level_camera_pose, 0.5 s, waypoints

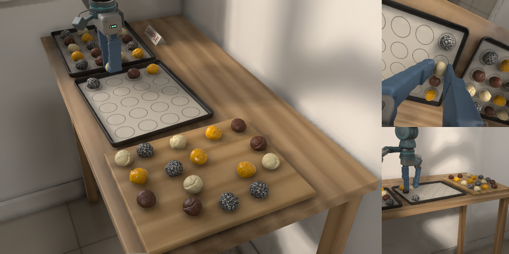R -211 502 962, 0 100 0, -48 0 87, 25. Camera 555, 0 59 80, 100 0 0
R447626490500600500452500587025

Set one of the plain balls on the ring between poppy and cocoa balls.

R447634490500600499451500587038
